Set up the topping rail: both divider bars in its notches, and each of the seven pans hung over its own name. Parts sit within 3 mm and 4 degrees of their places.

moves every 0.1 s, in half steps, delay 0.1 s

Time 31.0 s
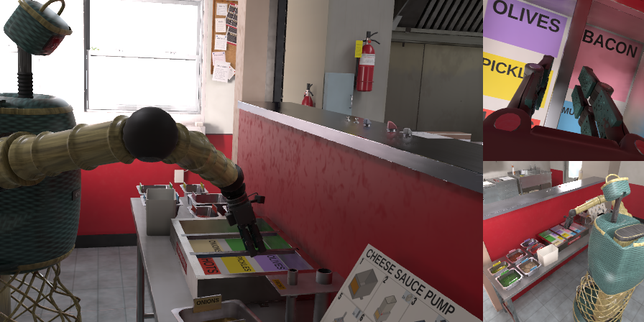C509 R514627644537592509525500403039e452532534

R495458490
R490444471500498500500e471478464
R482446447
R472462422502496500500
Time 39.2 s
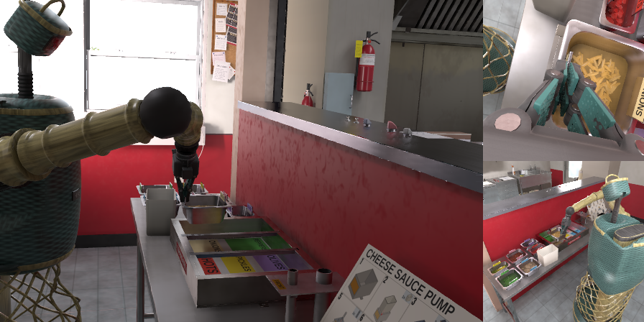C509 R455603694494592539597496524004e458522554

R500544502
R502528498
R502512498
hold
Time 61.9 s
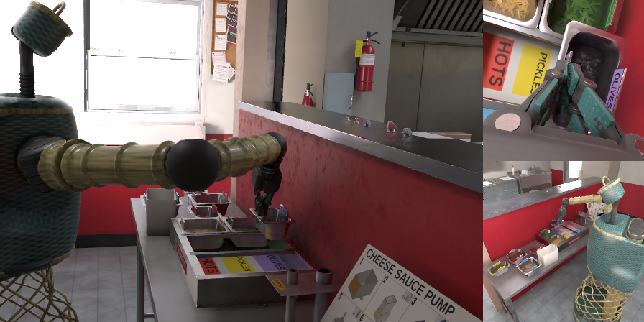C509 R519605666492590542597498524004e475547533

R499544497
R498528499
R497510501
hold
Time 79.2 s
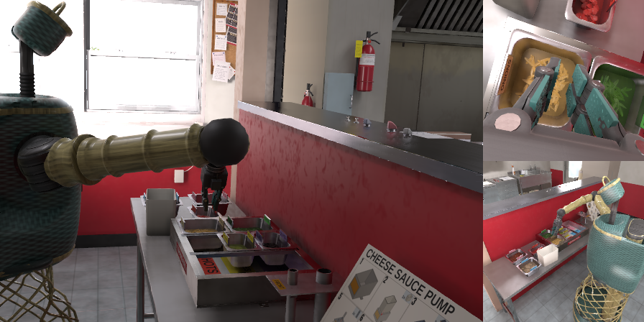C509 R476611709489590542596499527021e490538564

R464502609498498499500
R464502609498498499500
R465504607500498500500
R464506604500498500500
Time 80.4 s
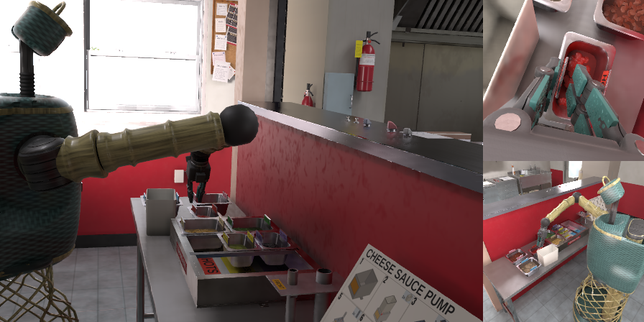C509 R460617757489591539596499530021e498535623

hold
hold
hold
R499516502
R499534502
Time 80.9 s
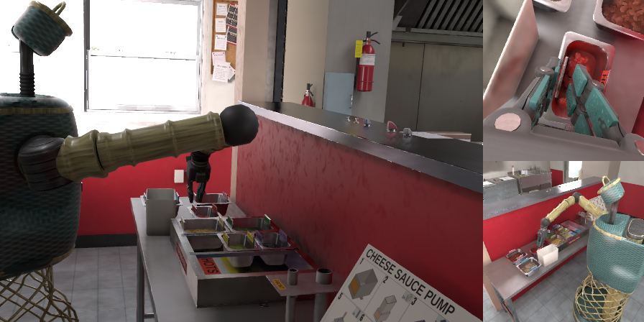C509 R460617757489591539596499530021e498535622

R500542500499498502500
R500536500
R500528500
R500518500
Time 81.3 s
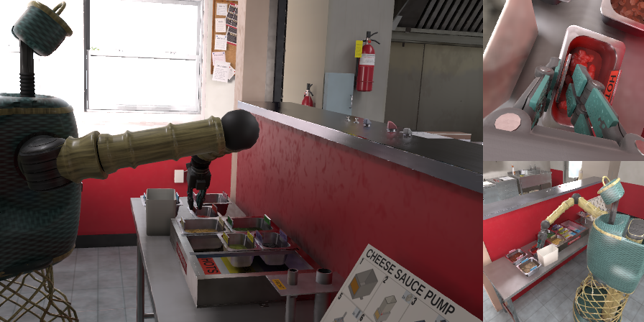C509 R460625757487591539595500531021e499539624

R500508500
hold
hold
R499500502500500500479
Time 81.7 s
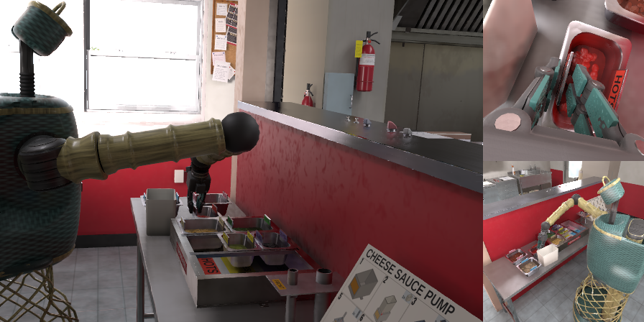C509 R460628757488591539595500530021e499540624

hold
R500500500
hold
hold
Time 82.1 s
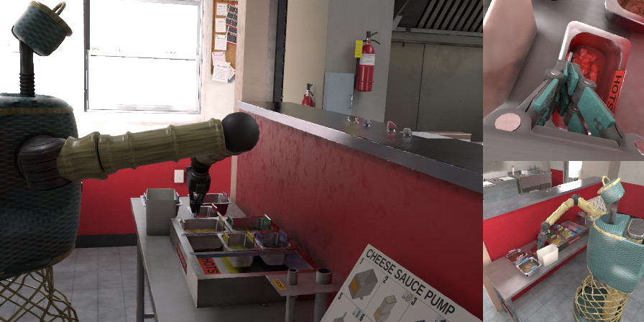C509 R460628757487591539595500530004e499540625

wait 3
R500480500
R499458497
R500428493
R500408484501502498500
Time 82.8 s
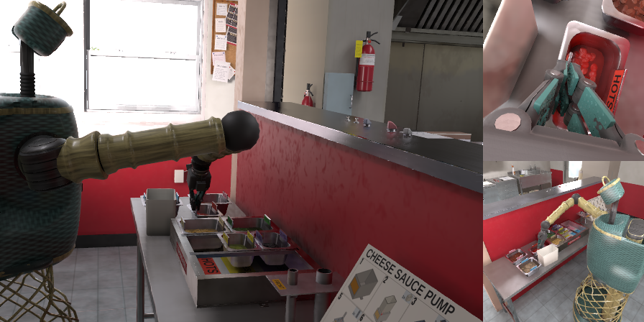C509 R460624757487591539595501530004e498538623

R503400467
R502408450
R504424430501502498500
R504444414e492484403
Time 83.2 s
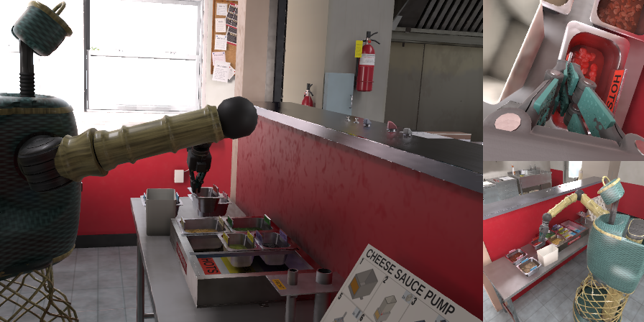C509 R460604750488591539596500529004e496528614

R505466401500502500500
R504486394
R505496392
R504500394500502500500
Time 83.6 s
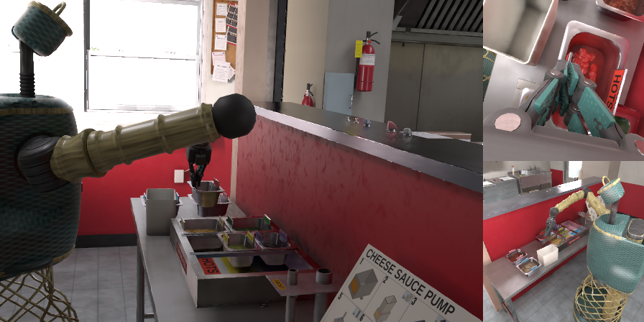C509 R461596730489591540596499528004e494526591

R505500392
R505500392499502497500
R505500392
R503500393e458538382
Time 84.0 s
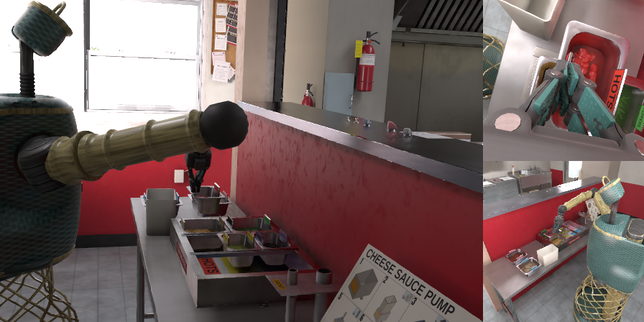C509 R463596707490591540597499526004e488529566

R505500392500502500500
R505500392
R505500392
R503502393498502499500
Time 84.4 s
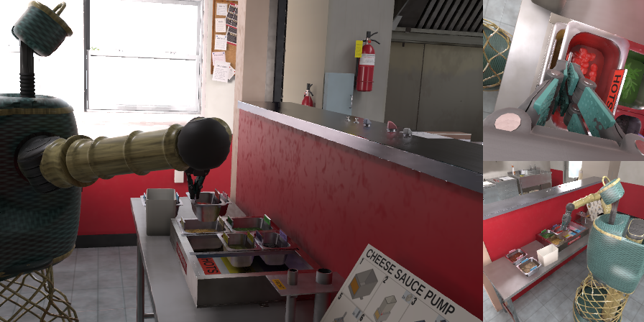C509 R464596683491591541597498525004e478538540

R503504395
R505510401
R504530419
R502550441
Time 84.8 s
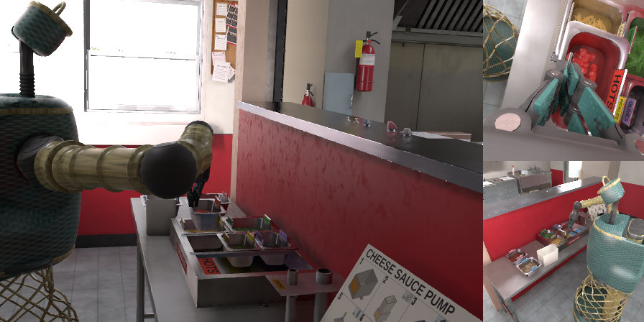C509 R465597661492591540597498524004e461549518

R502562469
R501560487
R499546497
R498528499
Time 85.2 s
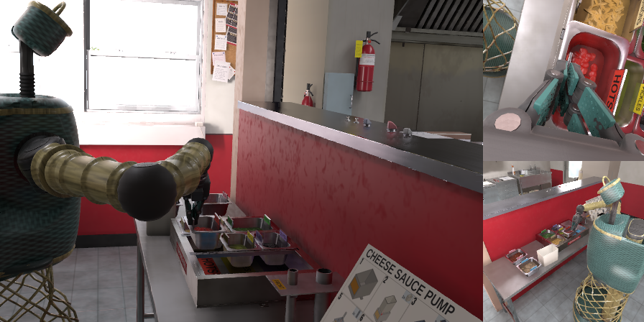C509 R466610653492591540597498524004e454557510

R497512501501500498500
hold
hold
hold
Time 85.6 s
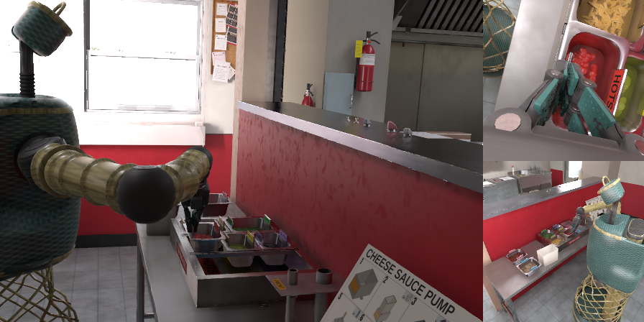C509 R465614652492591540597498524004e454558510

R502516501
R502532501
R500536500
R499528502
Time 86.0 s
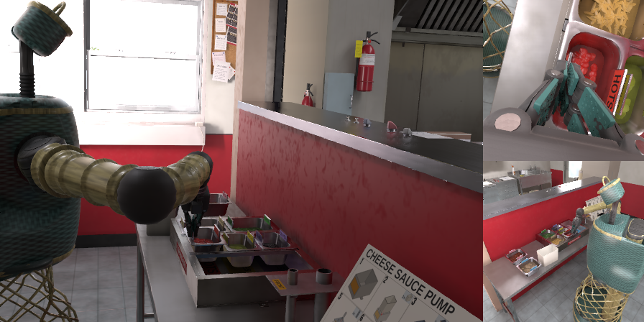C509 R466619653492591540597498524004e454559510

R499520502
R499512502
R500506500
R500504500500500500515
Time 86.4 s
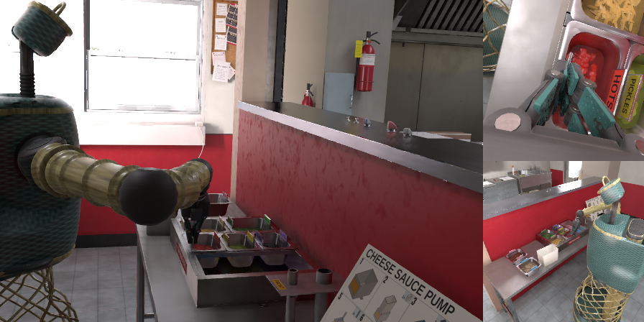C509 R466623653492591540597498524004e455559511

R500502500
hold
hold
R499500502
R499500502
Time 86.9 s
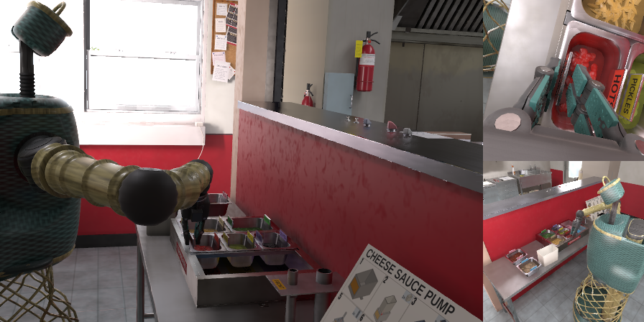C509 R466624653492591540597498524021e455559511

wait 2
R499476502
R499454506
R498444524
R496450546498500499500e545472542
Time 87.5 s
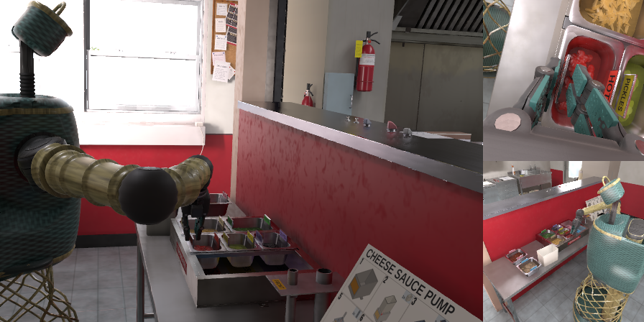C509 R466619653492591541597498524021e455558511

R497468577e571460572
R492488600
R491498611498498499500
R493498612
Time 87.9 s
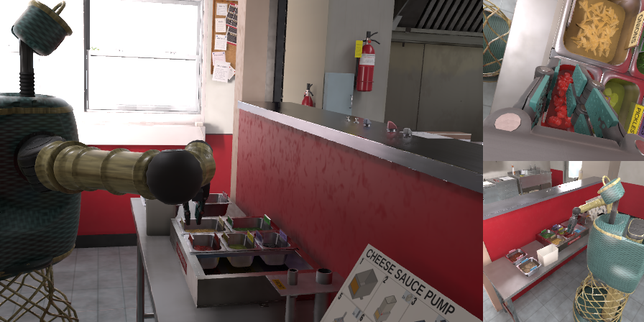C509 R465612668492592540597498524021e469550525

R493500612500498500500
R493500612
R493500612500500500500
R493498612498500499500e548472628
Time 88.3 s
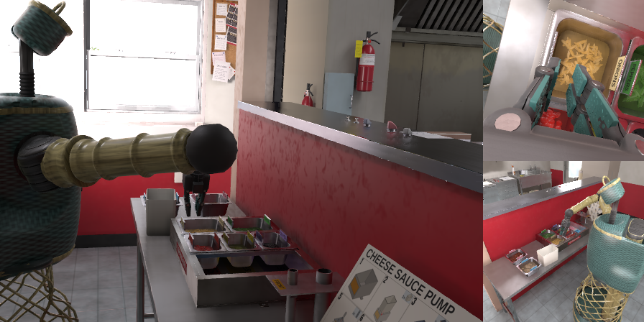C509 R463611692492592538597498526021e485539552

R492498613e541480628
R492500613500500500500
R493500612500498500500
R494500610
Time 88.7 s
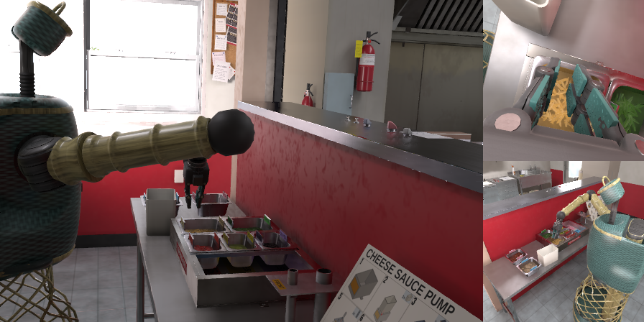C509 R461611716491593537597499526021e494534581

R493500612498500499500
R494500613e508494616
R494500613e503502613
R495500611501498498500
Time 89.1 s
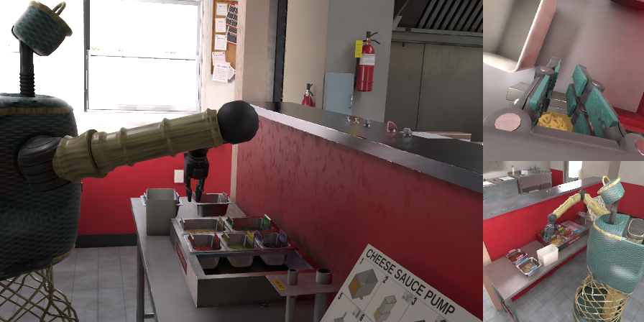C509 R460611740491593535596499527021e497531607

R495500611
R493502612498500499500
R493504612498500499500
R495504611
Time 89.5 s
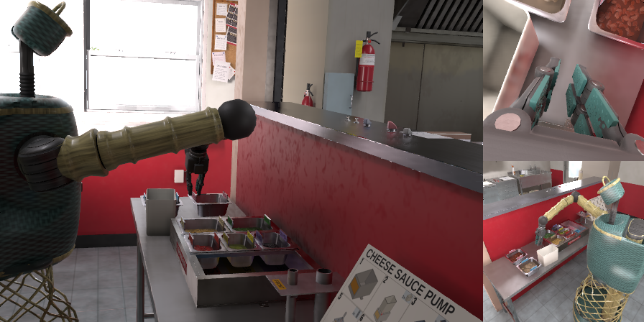C509 R458611764491594534596500528021e496531632

R495504611
R495506611500500500500
R495508608
R496512602499498497500
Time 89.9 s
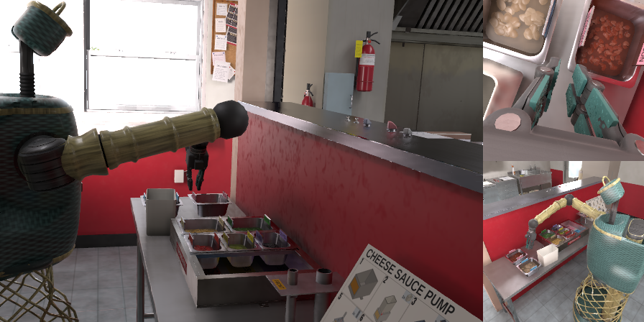C509 R456612788490594533596500528021e490534655

R498514587
R499516569
R502516545
R502516524
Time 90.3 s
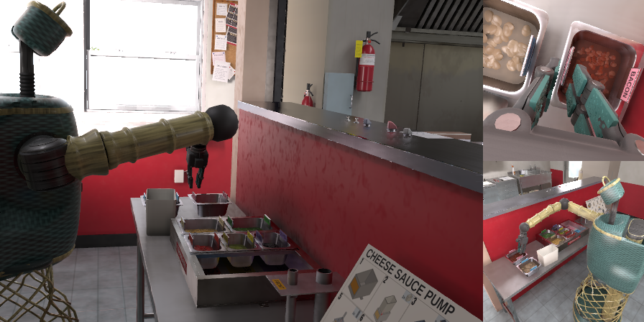C509 R455615807490594531596500529021e483539673

R504510509
hold
R500500500
hold
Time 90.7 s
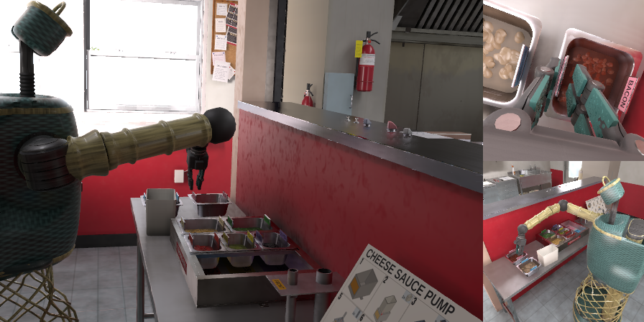C509 R455617810491594532596500529021e482541676

R500500500
hold
R501500498
R501500498
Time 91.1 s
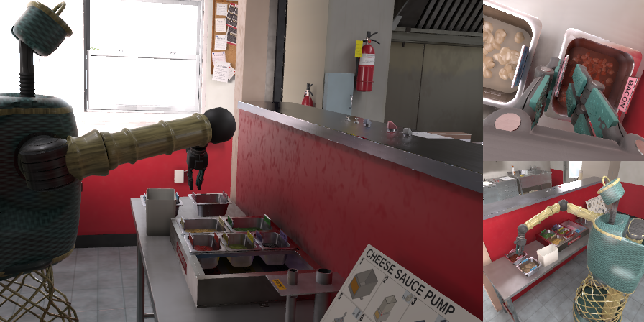C509 R455618810491594532596499529021e482541676

R501500498
hold
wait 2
R500518500
R500536500
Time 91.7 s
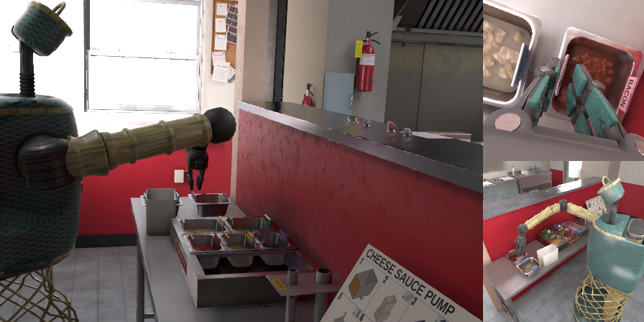C509 R455618810491594532596499529021e482541675

R499542502
R499536502
R497528501
R498518499
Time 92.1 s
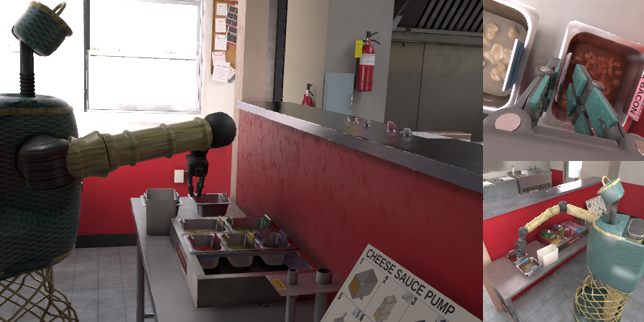C509 R455626810491594532596500529021e483545676

R500510500499500502500
hold
hold
R498498499500502500479
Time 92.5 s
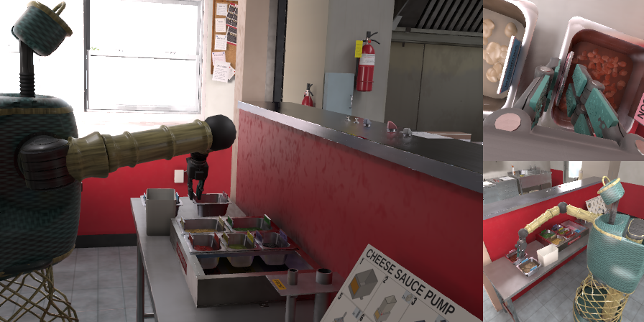C509 R455628810490594532596500529021e483547677

hold
hold
hold
hold
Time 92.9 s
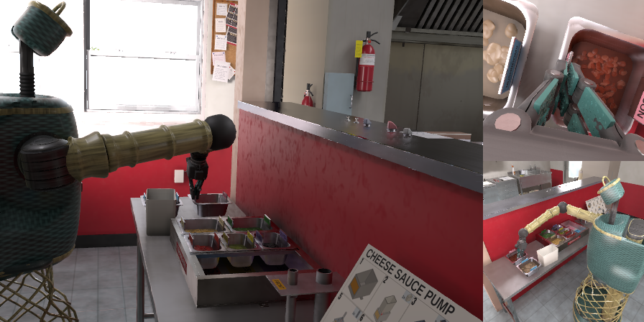C509 R455628810490594532596500528004e483547677

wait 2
R501480498
R501456494
R506428478
R514408460502500497500
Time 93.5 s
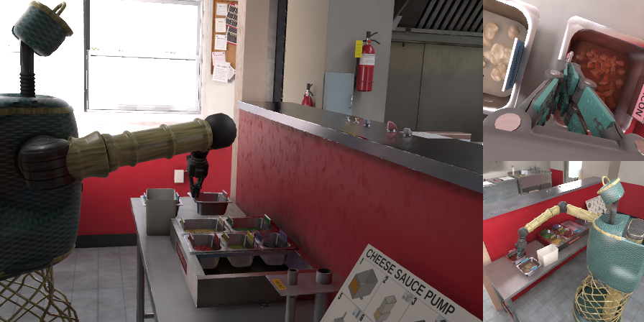C509 R455624810489594531596502528004e483545676

R523410437
R527424418
R530442409
R531452403501500498500
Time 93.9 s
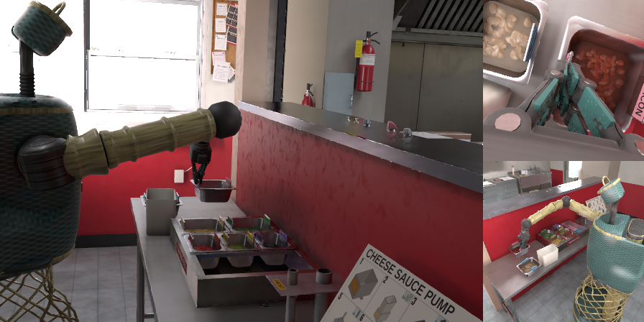C509 R459607797490594532596500528004e487534662

R532462398
R533470396
R534478395499500497500
R535482393500502496500e518494390
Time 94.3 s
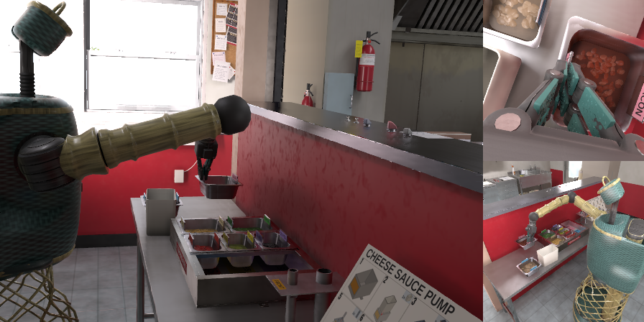C509 R466600776490594532596500528004e493529640

R535484393e515498388
R535488393
R535492393
R535494393
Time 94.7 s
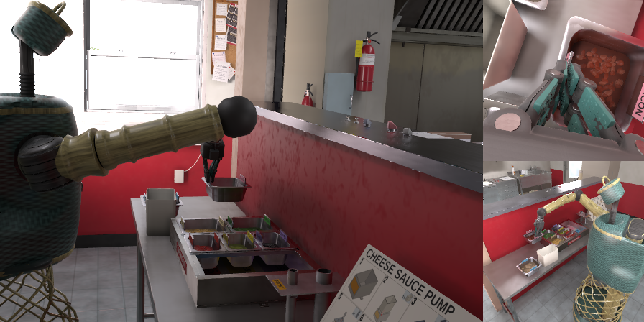C509 R474597753492594533596499527004e497528616

R535494393
R535496393
R533498392499502497500
R532498394
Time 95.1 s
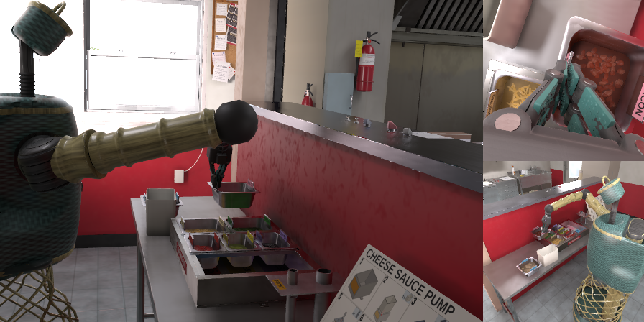C509 R481597730492594533596499527004e496530592

R532496394e478524387
R535496393502500497500
R535498393
R535496393
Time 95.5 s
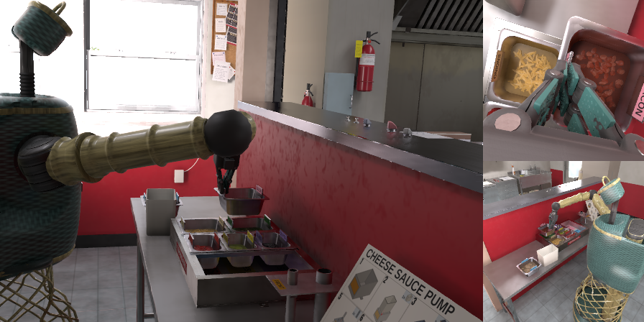C509 R488597708493594533597498526004e491535569

R534496395499502497500
R532498394
R532498394
R535496393
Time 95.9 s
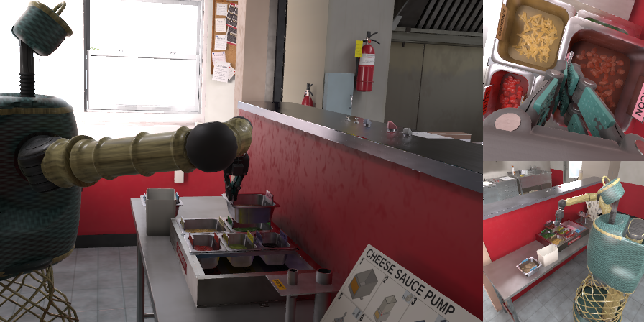C509 R495597685493594533597498525004e482540547

R534496395e445536412
R534496395500502496500e444542418
R532496394
R533498392
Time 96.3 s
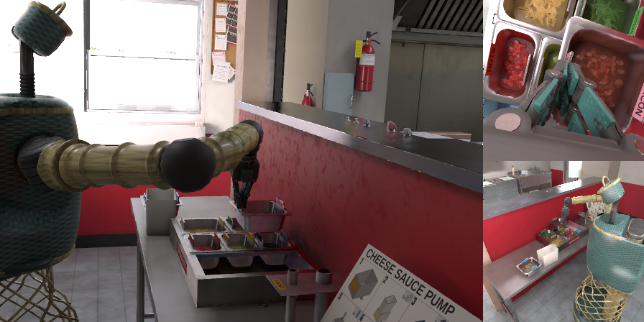C509 R503597662494594533597497525004e471547528

R534498395
R534498395
R534498395
R531504400
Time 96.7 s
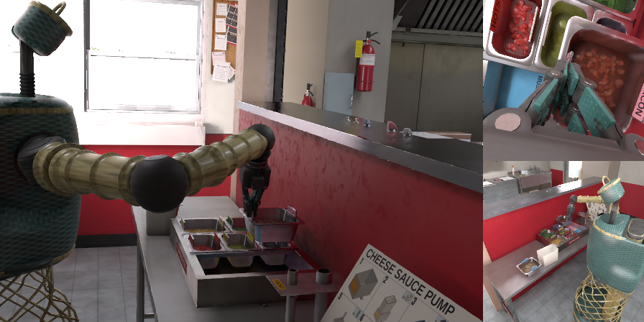C509 R510597639494594534597497524004e458554514

R526524416
R520546438
R512558463
R505560484
